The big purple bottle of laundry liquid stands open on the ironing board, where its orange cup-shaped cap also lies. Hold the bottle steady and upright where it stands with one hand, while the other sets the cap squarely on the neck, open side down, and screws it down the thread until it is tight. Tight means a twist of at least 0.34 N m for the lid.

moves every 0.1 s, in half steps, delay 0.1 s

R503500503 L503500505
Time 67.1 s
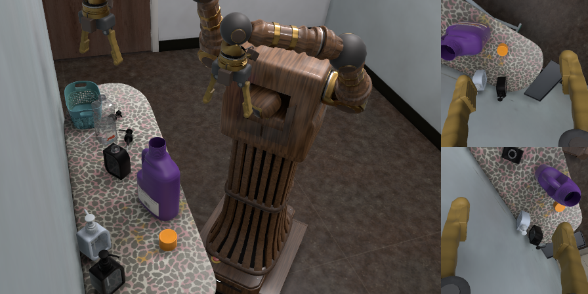C542 R433664523500600500590500456100e503618558 L521668477500600500590500457100e595628497

R510510492500498500500 L504510501504498501500
R525528478500494500500 L503528497510492503500
R543552456500486500500 L507552489518484503500
R561572435500478500500 L506572485528476505500
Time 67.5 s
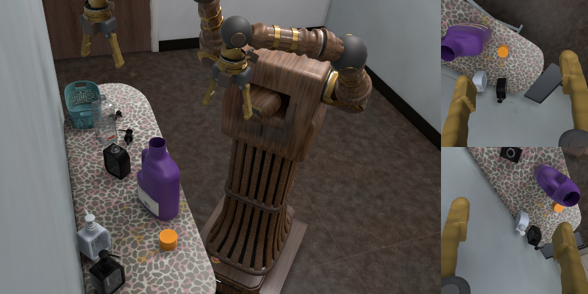C542 R435667521501600500591499458100e504618557 L521670477500600503591501459100e596629496

R573588420500470500500 L507584483535470507500
R581600414500464500500 L507588483543464509500
R584604411500460500500 L507586483547462510500e508592415
R586606409500456500500e502536445 L507582483549460509500e514610410
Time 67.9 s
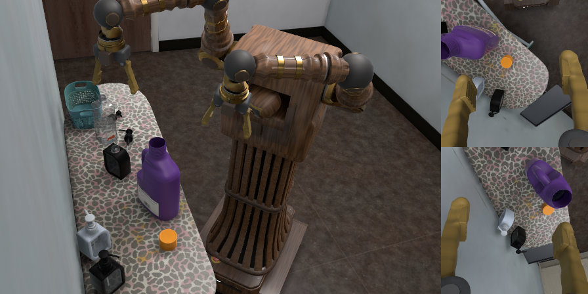C542 R446681507500600500597500474100e511620551 L522684474494597522596511476100e599636486

R584606409498452499500e481534454 L504578485549460509500e515622413
R584604409498450499500e463532459 L504576485549458509500e517626420
R584602409498448499500e461542450 L504574486549458509500e520626433
R586602409498446499500e456552441 L504572486549458509500e522624442
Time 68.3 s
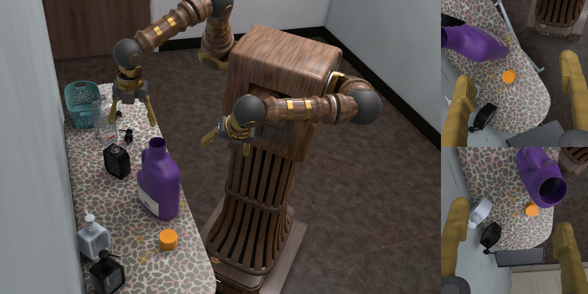C542 R459699491500600501600500501100e514623547 L522697471482587546598519503100e605651472

R584606409498446499500e461566428 L504570486549458509500e523626452
R581610412498448499500e459576423 L504570485549458509500e523628461
R575616419498448499500e460588417 L504572485547460508500e525630469
R572624424498450499500e465600414 L505574483547460508500e523630477
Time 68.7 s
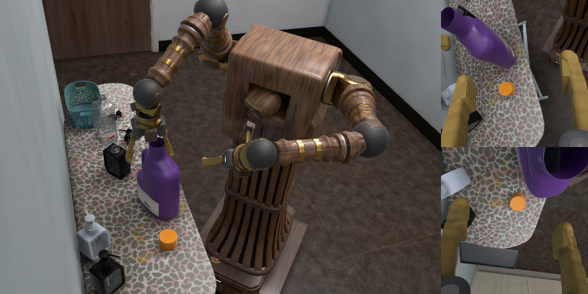C542 R472717476500600501595500531100e510628540 L522709468465570562593518532100e613669463

R563632434498452499500 L503576480547460510500
R554642444498456499500 L504580478547460510500e518630494
R543646456498462499500 L504580478545462510500e514630504
R532646467498466499500 L504580478540466506500e503626511
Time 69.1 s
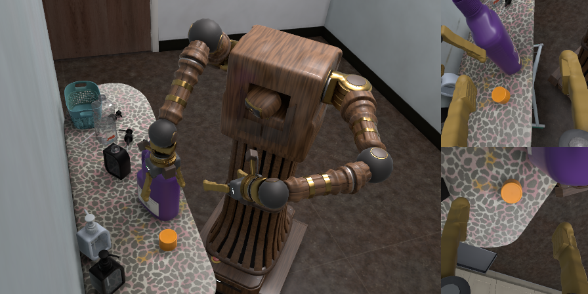C542 R482739464500600501583499555100e507641529 L522721464447550569582510556100e621688460

R522634479498474499500 L505574481531472506500e494602513
R513618489498480501500 L505566483524480504500e484578514
R507594496 L505554489515488504500e476562514
R504572501498494501500 L504542493508494502500e466546512
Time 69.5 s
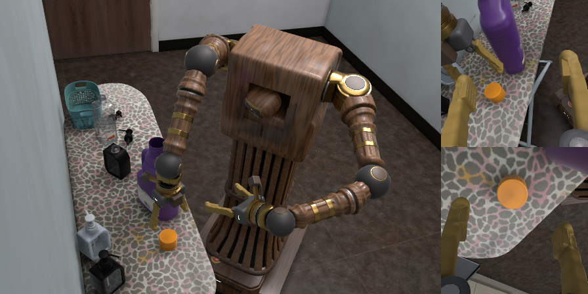C542 R486761459500600501574499567100e505656520 L523734460436536567573501569100e626705462

R501548502 L503528497e463532509
L502514501
R501508504
hold
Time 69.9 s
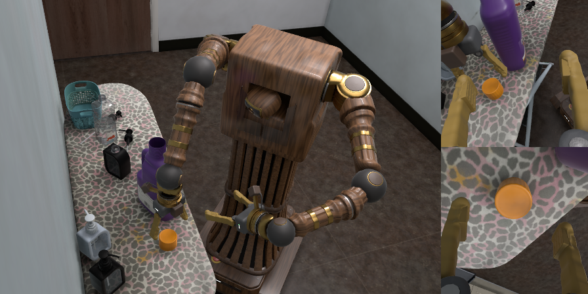C542 R486769459500600501573500568100e504663518 L523739459434534567571500570100e625711463

hold
hold
hold
R502496507
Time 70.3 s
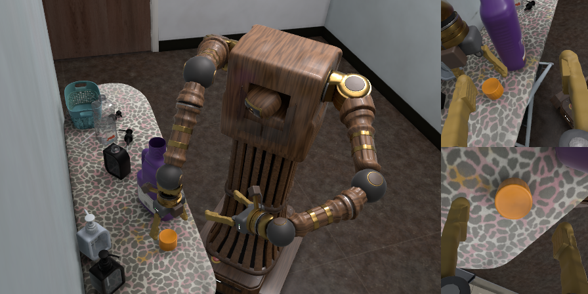C542 R486769459500600500573500568100e504663517 L523739459434534567571500570100e625711463

L503496505
R502496507
hold
R503496505
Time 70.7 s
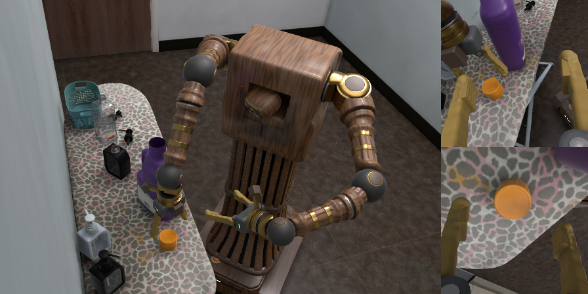C542 R486769459500600500573500568100e505663518 L523738459434534567571500570100e625711463

hold
hold
R501516504
R501536504
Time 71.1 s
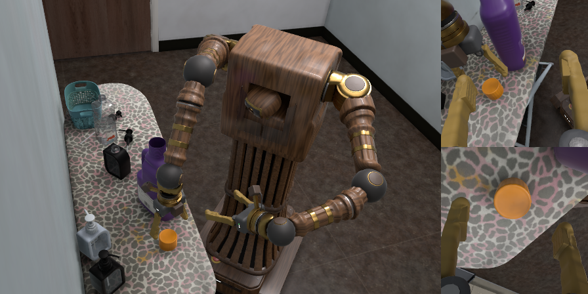C542 R486769460500600500573500568100e505662518 L523738459434534567571500570100e625711463

R498558506
R499568504498502499481
R499566504
R501560504498500499474
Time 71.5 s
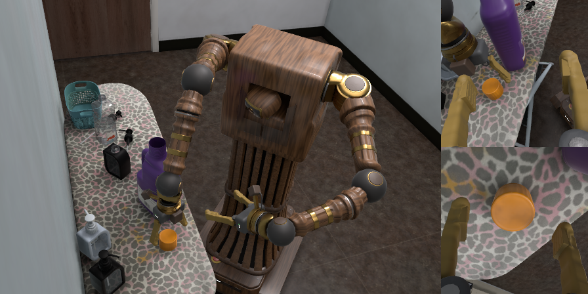C542 R486778459500600500573500568096e503668516 L523738459434534567571500570100e625711463

R501546504
R502534507500500500500
R502518507
hold
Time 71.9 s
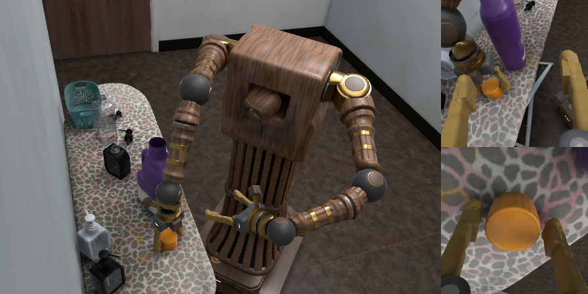C542 R486786460500600500573500568074e502676515 L523738459434534567571500570100e626711463

R503500505
R503498505498500499460
R503498505500500500460
R501498504500500500460
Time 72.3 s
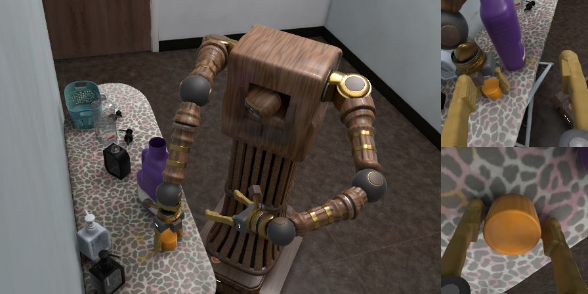C542 R486787460500600500573500568064e502677514 L523738459434534567571500570100e625711463

R501496504500500500460
R501498504500500500490
R503498505498500499490
R503498505500500500490
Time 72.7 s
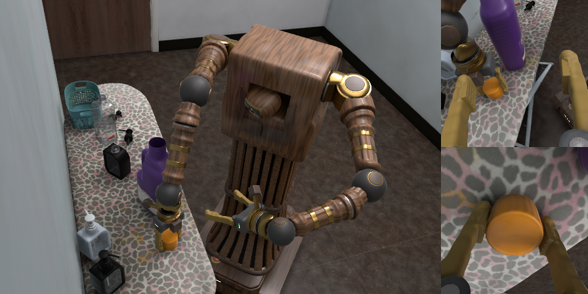C542 R486787460500600500574500568055e502677514 L523738459434534567571500570100e625711463

hold
R501496504500500500500
hold
hold
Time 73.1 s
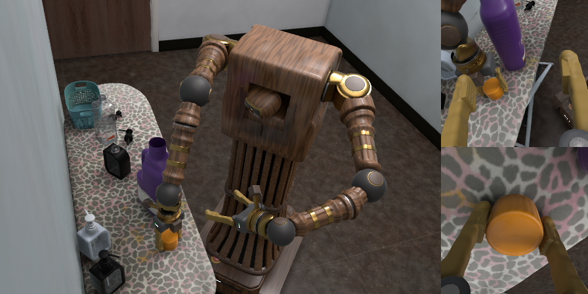C542 R486787460500600500573500568055e502677514 L523738459434534567571500570100e625711463

R503498505
hold
hold
hold
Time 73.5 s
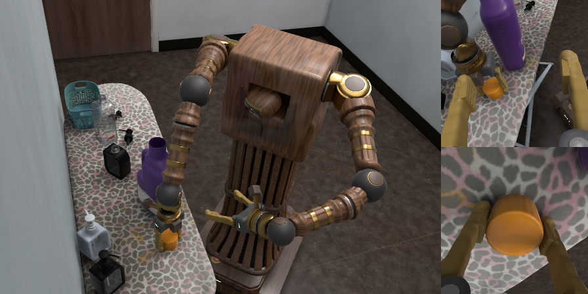C542 R486787460500600500574500568055e502677514 L523738459434534567571500570100e625711463

R503470505
R503440505
R500400506500494500500
R500374508500488500500
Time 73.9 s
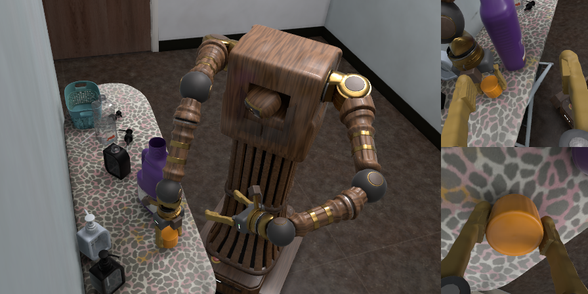C542 R486782460500600500573500568055e502674515 L523738459434534567572500570100e625711463

R497356512500478500500
R498344514500470500500e497424528 L500498506
R497340518500464500500e495426534 L491498512
R496338522501460498500e492432537 L478500519
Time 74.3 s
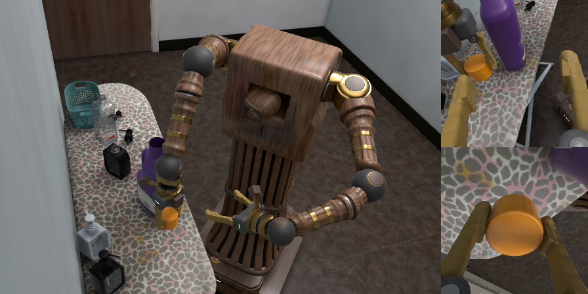C542 R485759461500600499564501577055e503657520 L523738459434534567572500570100e625711463

R496338524502456499500e485440540 L464502528
R496338524502452499500 L452504533
R493338525500450500500 L442506540
R492338529500450500500 L434508547
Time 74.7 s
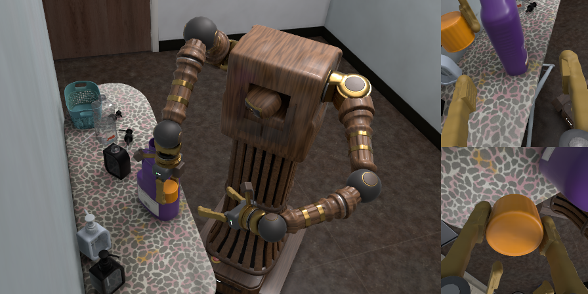C542 R485732464500600500543500590055e504640530 L517739463434534567572500570100e622711463

R489342541500452500500 L428510551
R485350556500452500500 L428510551
R476372583502454501500 L433510548
R467400609502458501500 L440510546
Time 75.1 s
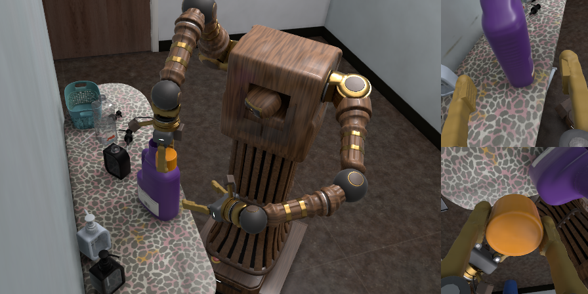C542 R483707470500600499517501599055e502628543 L505741470435534568572500570100e613713464

R462436627502464501500e464460579 L447510544498498499500
R461468630500470500500e463468577 L454510540
R465502615500480500500 L462510535
R471526592502488501500 L469510531
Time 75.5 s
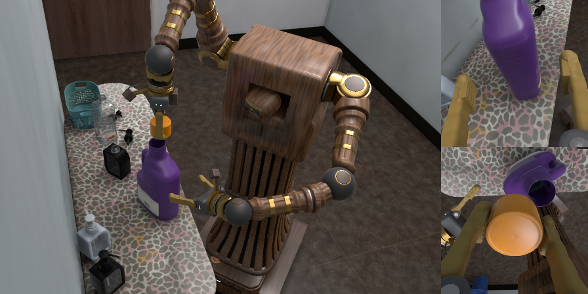C542 R477696490500600499496501600055e498617562 L496743477434534567571500570100e605714466

R483542557 L477508525
R492544531502498501500 L484506521
R499532512 L492504514
hold
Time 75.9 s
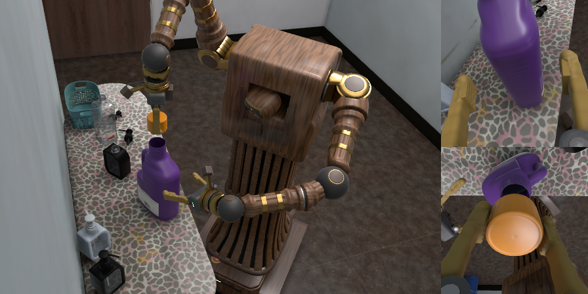C542 R474703499500600500492500600055e495615569 L492745480434534567571500570100e601715468

L500498506
hold
hold
L490502514
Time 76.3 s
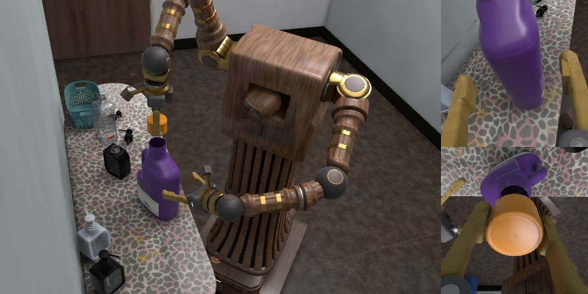C542 R474704499500600500492500600055e495615569 L491745481434534567571500570100e601715468

L476510527500502500500
L462516542
L456520548500504500500
L459520547
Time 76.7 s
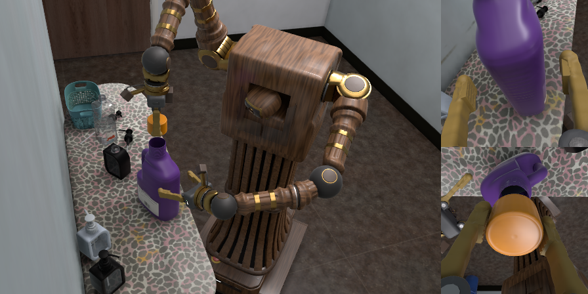C542 R474704499500600500492500600055e495615569 L487747485435534568572500569100e598716470

L463518544
L474514535
L480510528
hold
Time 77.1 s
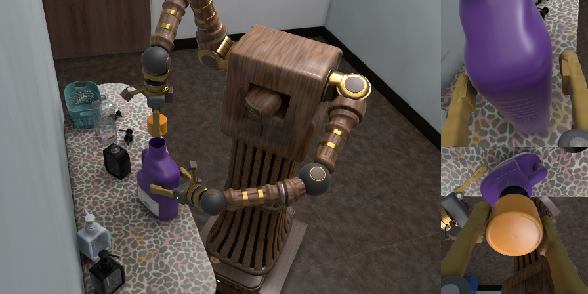C542 R474704499500600500492500600055e495615569 L481750491436534569573500569100e591718474

L497500512
hold
L505496505498500499482
hold
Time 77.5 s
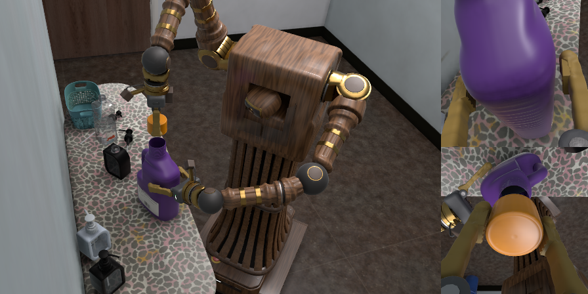C542 R474704499500600500492500600055e495615569 L480751493435534568573500569100e589719475

L503498503
L503498505500500500500
hold
L503498505499500502495
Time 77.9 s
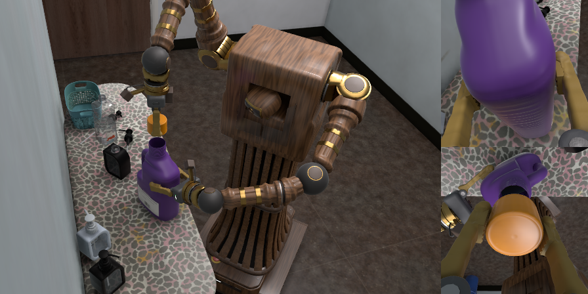C542 R474704499500600500492500600055e495615569 L480751492435534568573500569086e589719475

hold
hold
hold
R501516502
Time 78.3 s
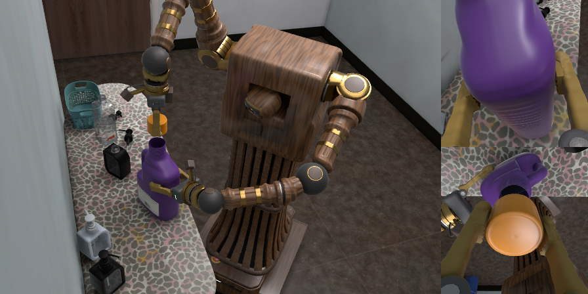C542 R474704499500600500492500600055e495615569 L480751492435534568573500569085e589719475

R501534502
R501550502
R501552502
R501544504500500500500
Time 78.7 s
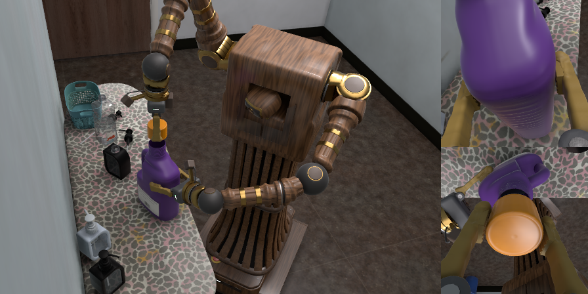C542 R474710499500600500492500600055e494616567 L480751492435534568573500569085e589719475

R501534504
R501524504
R501518502 L503498505498500499500
R501512502
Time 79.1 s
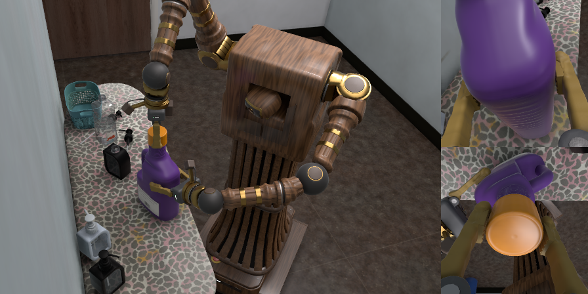C542 R474716499500600500492500600055e493618564 L480751492435534568573500569085e589719475

R501508502
hold
R501502504
hold
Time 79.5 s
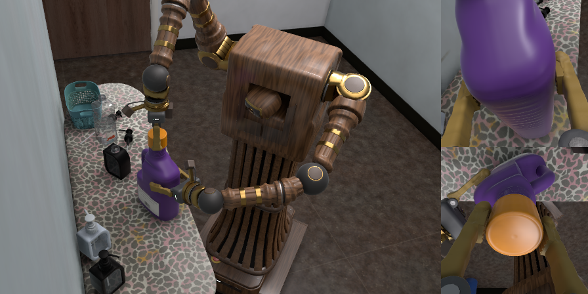C542 R474717499500600500492500600055e492618563 L480751492435534568573500569085e589719475

hold
hold
R501500502
R501516502
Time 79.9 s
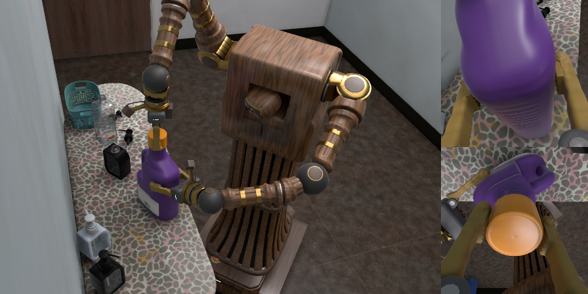C542 R474718499500600500492500600055e492618563 L480751492435534568573500569085e589719475

R501532502
R501540504
R501538504
R501528504
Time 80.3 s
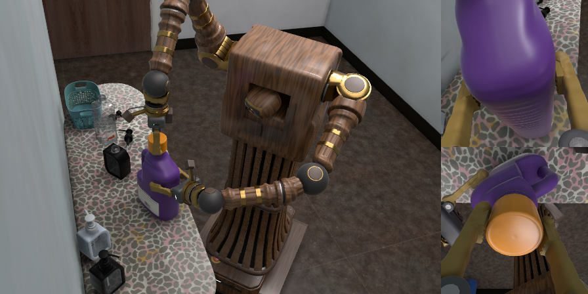C542 R474722499500600500492500600055e491619561 L480751492435534568573500569085e589719475

R501520502
R501512502
R501508504500502500500
R501506504500510500500
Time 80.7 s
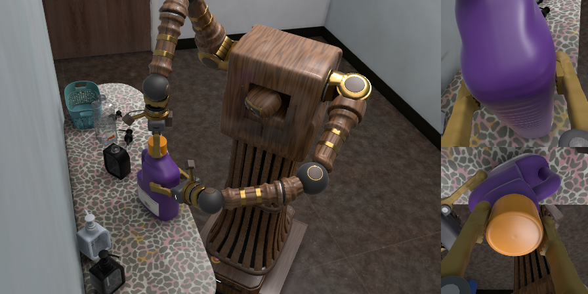C542 R474725499500600500492500600055e491621559 L480751492435534568573500569085e589719475

R501502504500522500500
R501502504500542500500
R501500504500562500500
R501500504500588500500
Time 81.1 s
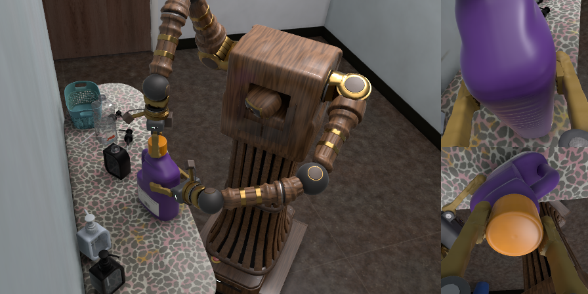C542 R474725499500600500507500600055e492620559 L480751492435534568573500569086e589719475

R501500504500612500500
R503500505500626500500
R503500505500632500500
R503500505500634500500
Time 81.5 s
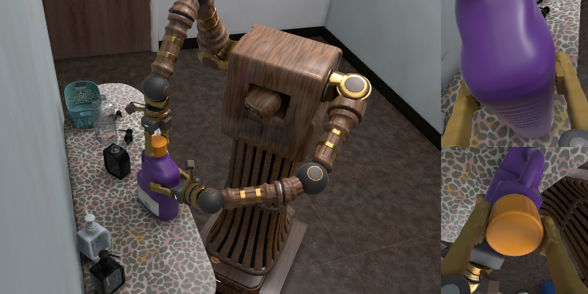C542 R474725499500600500563500578055e499620555 L480751492436534568573499569085e589719475

R501500504500636500500
R501502502500636500500
R501500502500636500500
R501500504500634500500
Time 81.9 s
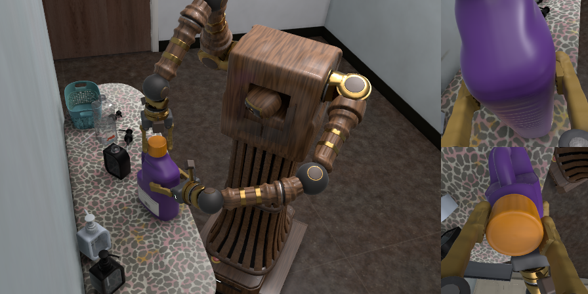C542 R474725499500600500599500513055e509621551 L480751492436534568573499569085e589719475

R501502504500634500500
R501502504500634500500
R501500504500634500500e528542448
R501500504500634500500e513536458
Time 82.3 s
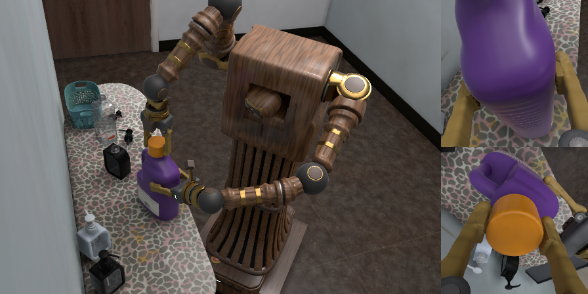C542 R474725499500600500581500441055e519624545 L480751492436534568573499569085e589719475

R501500504500634500500e499530465
R501502504500616500500e485522471
R501500504500584500500e475516477
R501500504500580500500e480518474
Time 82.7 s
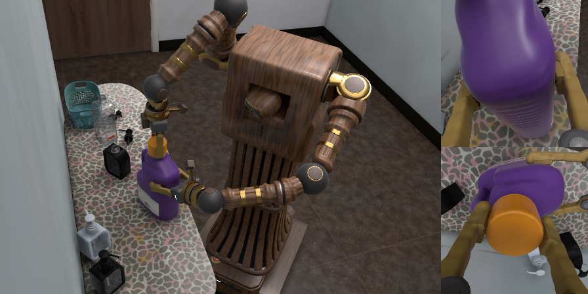C542 R474725499500600500523500403055e523626543 L480751492436534568573499569085e589719475

R501502504500582500500e482522473
R501502504500570500500e478518475
R501502504500572500500e480520476
R501500504500590500500e482520474
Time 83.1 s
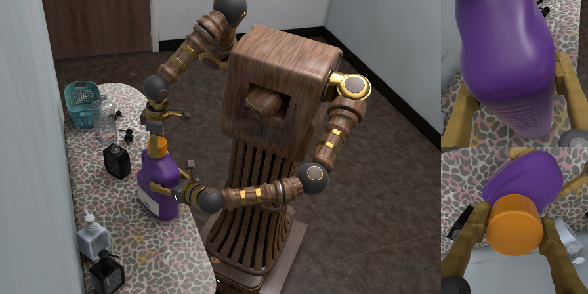C542 R474725499500600500482500402055e523626543 L480751492436534568573499569085e589719475

R501502504500616500500e487524472
R501502504500620500500e484522473
R501500504500610500500e484522473
R501502504500588500500
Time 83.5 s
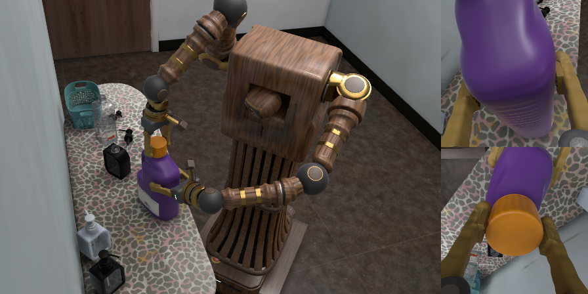C542 R474725499500600500429500430055e523626543 L480751492435534568573499569085e589719475

R501502504500568500500e484520473
R501502504500552500500
R501502504500542500500e480518476
R501500504500536500500
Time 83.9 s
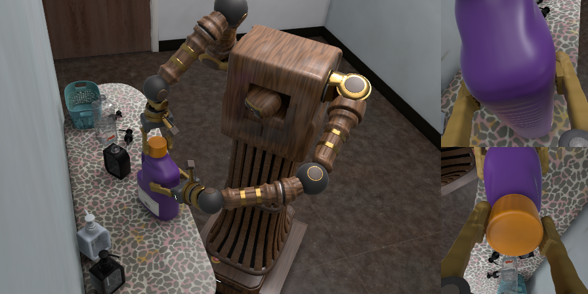C542 R474725499500600500408500462055e523626543 L480751492436534568573499569085e589719475

R501500504500500500500e482520474
hold
hold
hold
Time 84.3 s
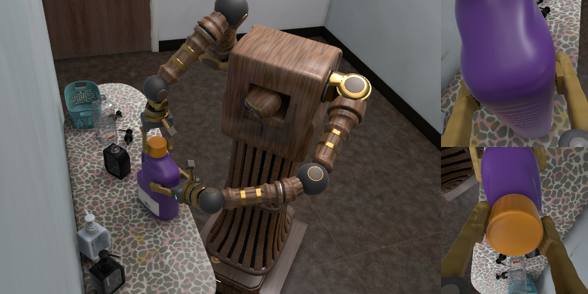C542 R474725499500600500406500467055e524626542 L480751492435534568572499569085e589719475

hold
R501500504500496500500
R501500504500500500500 L503498505500500500500
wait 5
Re472514482
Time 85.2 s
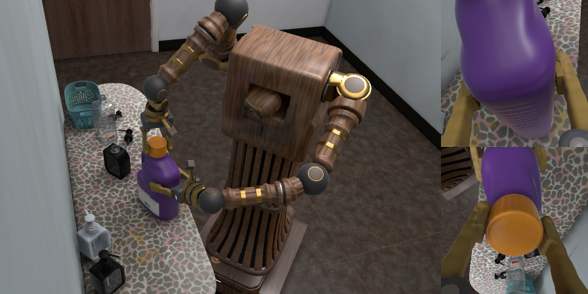C542 R474725499500600500406500466055e524626542 L480751492435534568572499569085e589719475

Re453504490
Re436498499
Re429496502
hold
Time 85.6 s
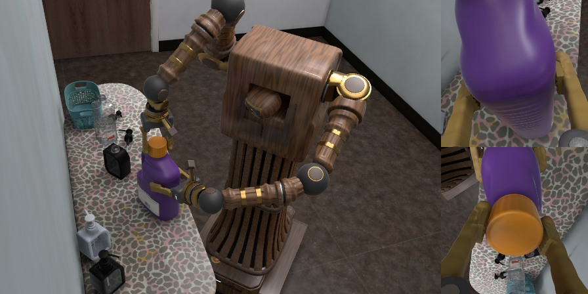C542 R474725499500600500406500466055e520625544 L480751492435534568572499569085e590719475

Re458510487
hold
hold
hold
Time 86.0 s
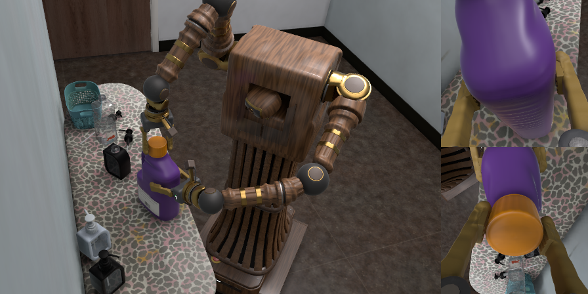C542 R474725499500600500406500466055e515622547 L480751492435534568572499569085e589719475

hold
R501500504500506500500
R501500504500514500500e480520476
R501500504500520500500
R501500504500524500500e478518475
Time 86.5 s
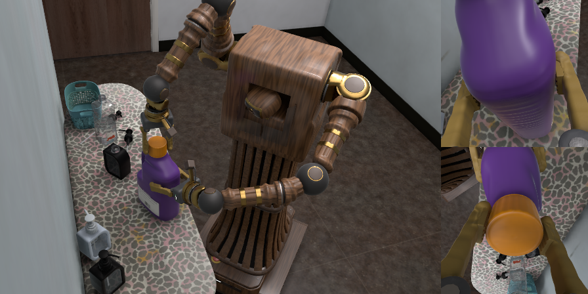C542 R474725499500600500405500469055e515622548 L480751492435534568572499569085e589719475

R501500504500524500500
R501500504500522500500
R501500504500518500500
hold
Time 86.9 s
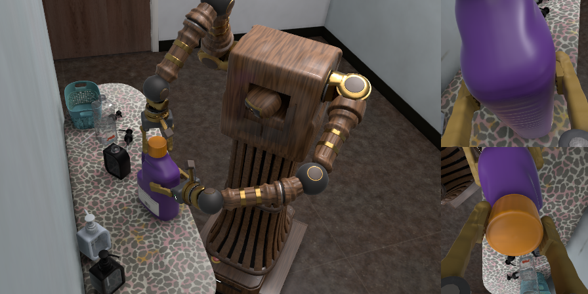C542 R474725499500600500402500478055e514622548 L480751492436534569573499569085e589719475

R501500504500510500500
hold
hold
R501500504500506500500
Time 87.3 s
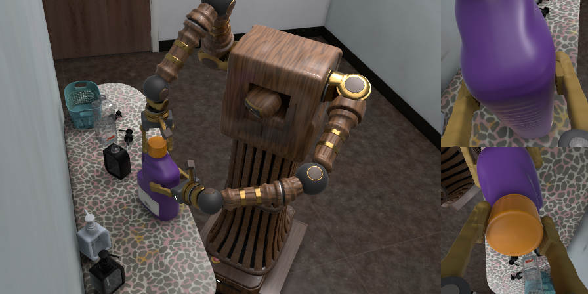C542 R474725499500600500402500483055e514622548 L480751492436534569573499568085e589719475

hold
hold
R501500504500506500524 L503498505498498499515
hold
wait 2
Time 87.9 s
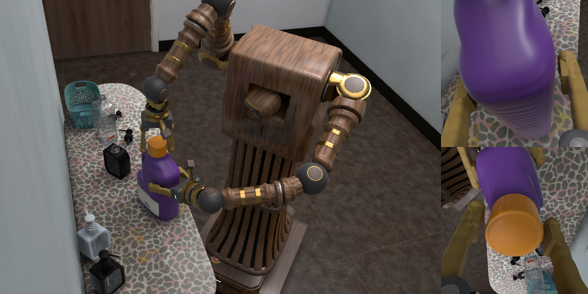C542 R474726499500600500401500485078e515622547 L480751493436534568573499569100e589719475

R501494502 L506496502
R501480502 L515490491
R501460502 L528484479
R501432502e485496509 L546474459
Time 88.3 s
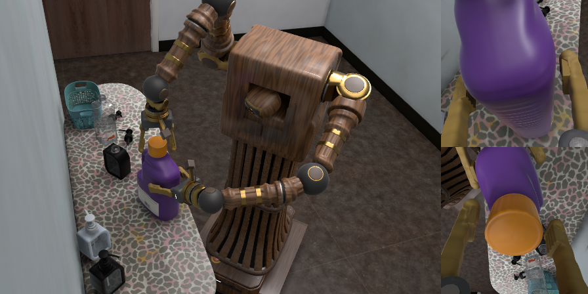C542 R474725499500600501401500486080e515622548 L480751492435534568572500569100e590719474

R501412502e485490519 L560468446
R501402502e487488519 L566464439
R501406502e493494511 L565466443500500500500
R503422503 L554472454
